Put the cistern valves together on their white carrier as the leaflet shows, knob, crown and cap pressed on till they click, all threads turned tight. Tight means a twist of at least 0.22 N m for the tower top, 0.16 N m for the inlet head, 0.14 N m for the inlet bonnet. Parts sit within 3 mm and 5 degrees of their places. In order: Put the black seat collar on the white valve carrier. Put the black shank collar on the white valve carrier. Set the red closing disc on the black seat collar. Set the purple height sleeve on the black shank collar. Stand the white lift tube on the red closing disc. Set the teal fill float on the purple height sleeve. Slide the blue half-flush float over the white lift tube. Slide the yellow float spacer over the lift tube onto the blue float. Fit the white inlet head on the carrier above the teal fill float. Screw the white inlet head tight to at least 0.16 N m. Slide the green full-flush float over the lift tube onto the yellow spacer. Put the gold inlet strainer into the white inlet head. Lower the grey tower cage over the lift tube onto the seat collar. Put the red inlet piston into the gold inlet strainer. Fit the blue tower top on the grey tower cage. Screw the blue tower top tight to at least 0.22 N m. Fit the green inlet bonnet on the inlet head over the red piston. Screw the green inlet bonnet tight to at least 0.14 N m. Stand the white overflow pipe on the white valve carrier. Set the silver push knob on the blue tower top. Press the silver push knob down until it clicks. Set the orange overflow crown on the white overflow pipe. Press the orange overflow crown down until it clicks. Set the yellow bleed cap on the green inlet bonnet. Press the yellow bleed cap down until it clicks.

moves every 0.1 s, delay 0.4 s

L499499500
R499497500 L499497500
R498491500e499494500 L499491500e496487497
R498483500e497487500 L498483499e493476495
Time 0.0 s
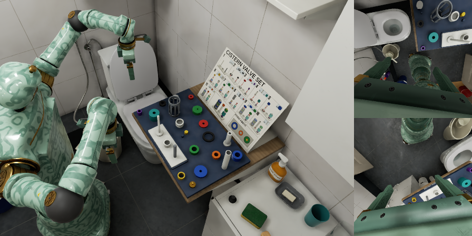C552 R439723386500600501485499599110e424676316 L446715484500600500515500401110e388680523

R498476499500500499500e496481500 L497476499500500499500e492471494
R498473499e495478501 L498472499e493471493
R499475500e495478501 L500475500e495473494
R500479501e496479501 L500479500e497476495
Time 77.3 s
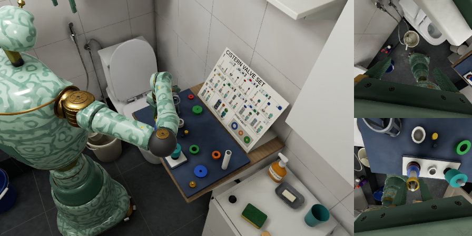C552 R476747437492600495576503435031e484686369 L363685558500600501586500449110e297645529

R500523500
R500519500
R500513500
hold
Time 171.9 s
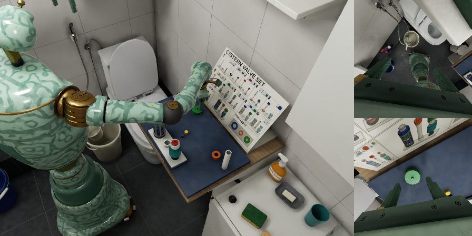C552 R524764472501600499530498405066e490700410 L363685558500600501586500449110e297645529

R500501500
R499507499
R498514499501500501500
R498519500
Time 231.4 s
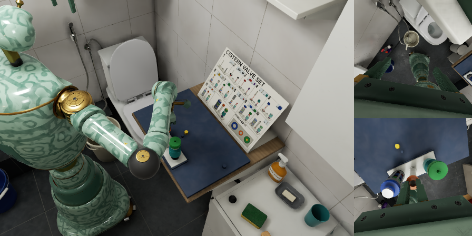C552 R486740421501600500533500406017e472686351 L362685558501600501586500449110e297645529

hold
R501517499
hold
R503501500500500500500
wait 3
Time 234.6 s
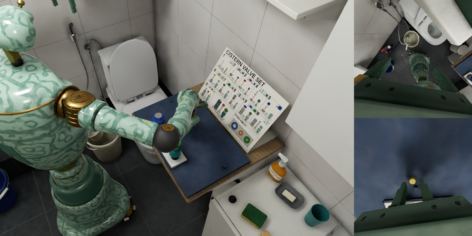C552 R509771439501600500564499423032e487690376 L363685558500600501586500449110e297645529

hold
hold
R500499499500499500482
hold
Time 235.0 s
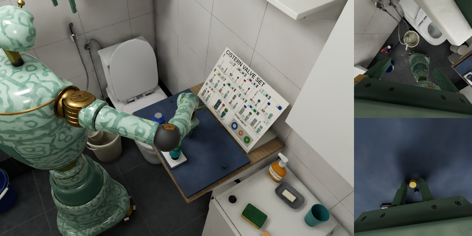C552 R509775439501600500564499423032e487691377 L363685558500600501586500449110e297645529

hold
R500500500500500500494
hold
hold
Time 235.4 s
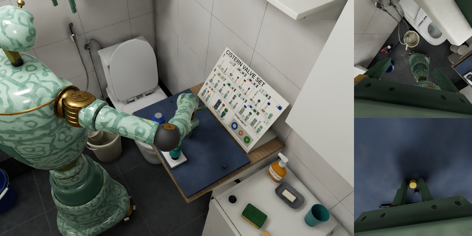C552 R509776439501600500564499423017e487691377 L363685558500600501586500449110e297645529

R500498500
R500492500
R499483499
R498470496
R496460491
R494456484
R491455477
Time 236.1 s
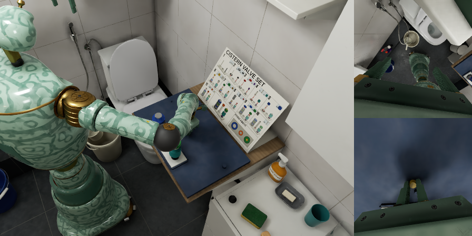C552 R509775439501600500564499424017e487691377 L363685558500600501586500449110e297645529

R488458470
R486462466e480497466 Le500500500
R485466462
R485470460
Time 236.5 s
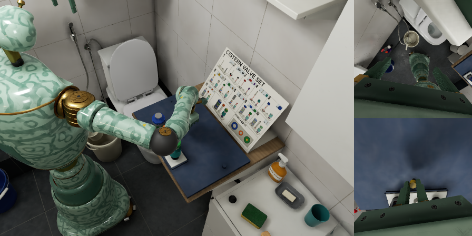C552 R507760436502600500564499423017e485688370 L363685558500600501586500449110e297645529

R485476459
R485483462
R488493471
R493502482e486501488
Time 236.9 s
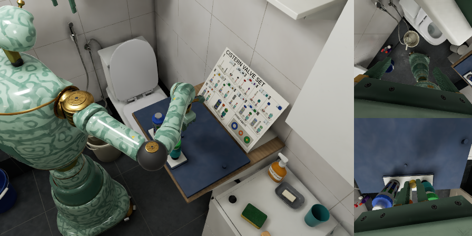C552 R502744422501600501564499423017e476685355 L363685558500600501586500449110e297645529

R497504492e494502495
Re498502498
hold
hold
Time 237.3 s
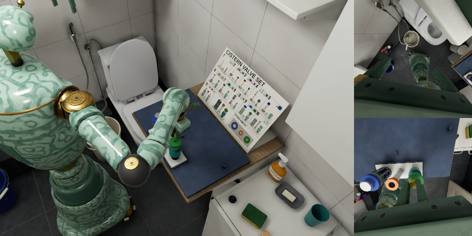C552 R496737408501600500564500423017e464683343 L363685558500600501586500449110e297645529

R500501500
R500503500
R499506500
R499508500500501500500
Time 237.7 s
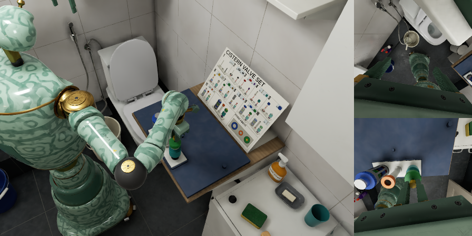C552 R495738406501600500564499423017e463684342 L363685558500600501586500449110e297645529

R500508500
R500507500
R500505500
hold
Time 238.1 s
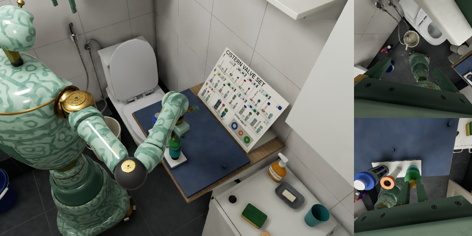C552 R495739406501600500564499423017e463684342 L363685558500600501586500449110e297645529

hold
R500500499500500500510
hold
hold
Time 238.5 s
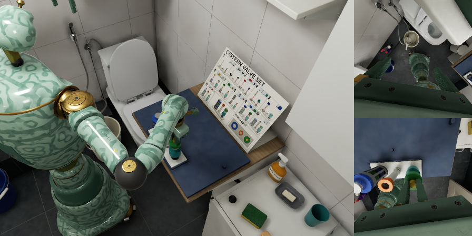C552 R495742406501600500564499423017e463685342 L363685558500600501586500449110e297645529

hold
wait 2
R500499500
R500492500
R499487500
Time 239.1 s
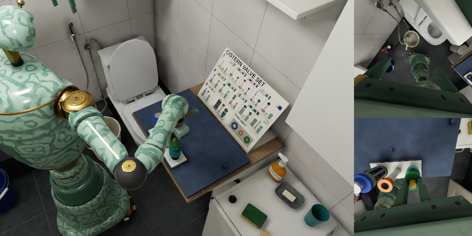C552 R495742406501600500564499423027e463685342 L363685558500600501586500449110e297645529

R499489500
hold
hold
R500500500500500500479
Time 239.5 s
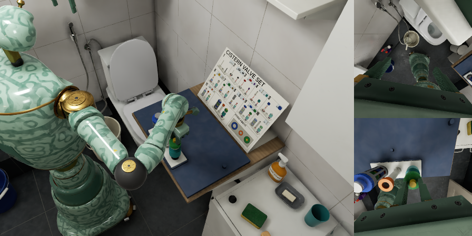C552 R495740406501600500564499423027e463684342 L363685558500600501586500449110e297645529

hold
hold
hold
R500500499
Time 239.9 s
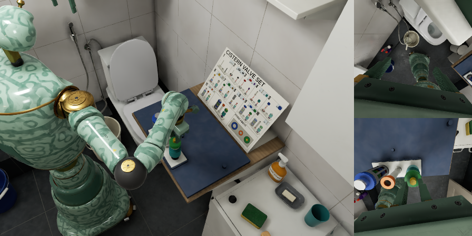C552 R495738406501600500564499423027e463684342 L363685558500600501586500449110e297645529

R500504499
R500507500
R500508500
R500510500
R500512500
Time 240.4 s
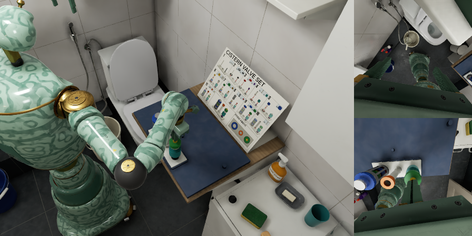C552 R495739406501600500564499423002e463684342 L363685558500600501586500449110e297645529

R500514500
Re500506500
hold
R500515500
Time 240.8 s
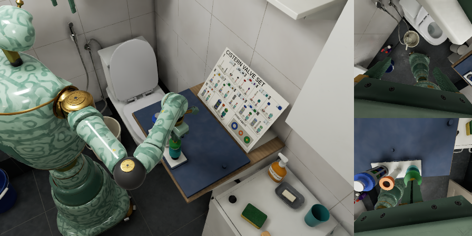C552 R495740406501600500563499423002e463684342 L362685558501600501586500449110e297645529

hold
R500513500
R500505500
R500494500500499502524 L503499500
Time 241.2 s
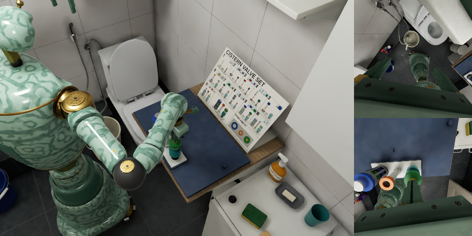C552 R495740406502600500563499423002e463685342 L362685558501600501586500449110e297645529

R503477499
R507460498500500500540
R517455495500500500535
R528459494500500500540e510491509
R535467493
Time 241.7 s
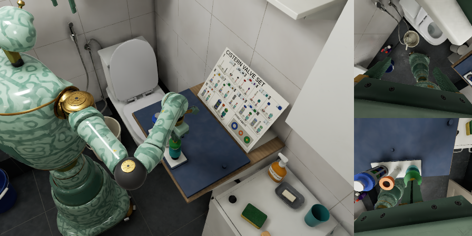C552 R495739406501600499564499423002e463684342 L363685558500600501586500449110e297645529

R536473492500500500508
R528481493
R518488495
R509494498
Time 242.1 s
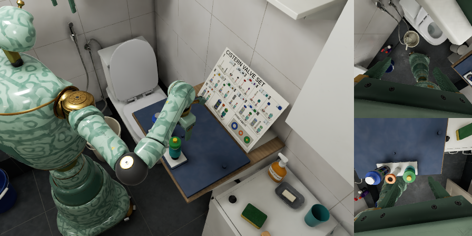C552 R502722404501600500564499423082e465680344 L362685558500600501586500449110e297645529

R503498499
hold
hold
hold
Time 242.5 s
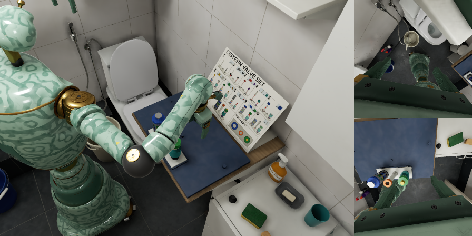C552 R514714401500600500564500423090e469677348 L363685558500600501586500449110e297645529

hold
hold
hold
hold
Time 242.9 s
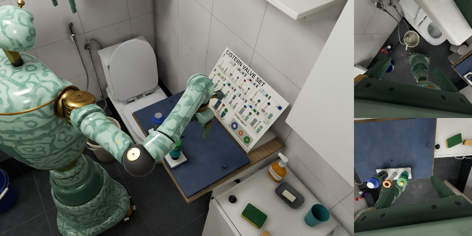C552 R514713401501600499564499423090e469677348 L363685558500600501586500449110e297645529

hold
hold
hold
hold
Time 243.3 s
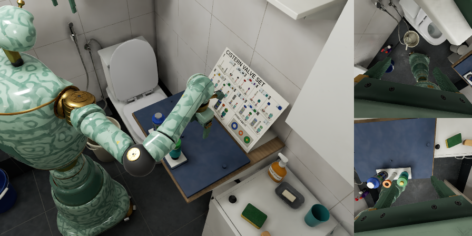C552 R514713401501600499564499423090e469677348 L363685558500600501586500449110e297645529

done
